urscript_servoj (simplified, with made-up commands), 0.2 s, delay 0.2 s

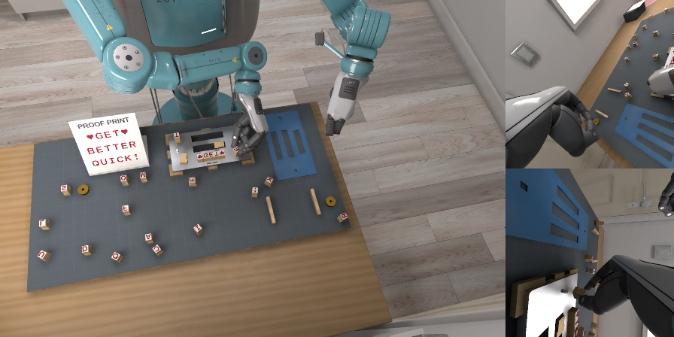R joints 73 -14 -107 85 19 -104 60, 433 71 64, 34 -59 -73, 87 49 1, 2, tips 15 35 124, 16 59 125, 7 44 63. L joints 33 37 -7 120 49 -95 5, 482 270 184, 0 0 -100, -91 42 0, 0, tips 17 -42 106, 19 -54 107, 7 -44 68. Torso joints 294. Base. Camera 868 -30 876, -41 14 -90, 22 97 5
right: servoj([1.2809, -0.2381, -1.8745, 1.4872, 0.3286, -1.8165, 1.0472])
right: rq_move(251)
right: set_thumb([0.015, 0.035, 0.124])
right: set_index([0.016, 0.059, 0.125])
right: set_middle([0.007, 0.044, 0.063])
left: servoj([0.5692, 0.6529, -0.1159, 2.1031, 0.8621, -1.6638, 0.0824])
left: rq_move(255)
left: set_thumb([0.017, -0.042, 0.106])
left: set_index([0.019, -0.054, 0.107])
left: set_middle([0.007, -0.044, 0.068])
set_torso([0.294])
set_base([0.000, 0.000, 0.0000])

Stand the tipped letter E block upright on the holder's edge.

right: servoj([1.2360, -0.2284, -1.8421, 1.4767, 0.2738, -1.8114, 0.9952])
right: rq_move(254)
right: set_thumb([0.016, 0.046, 0.120])
right: set_index([0.017, 0.049, 0.121])
right: set_middle([0.007, 0.045, 0.063])
left: servoj([0.5710, 0.6536, -0.1148, 2.1051, 0.8638, -1.6662, 0.0838])
left: set_thumb([0.018, -0.043, 0.106])
left: set_index([0.019, -0.052, 0.106])
left: set_middle([0.006, -0.044, 0.067])
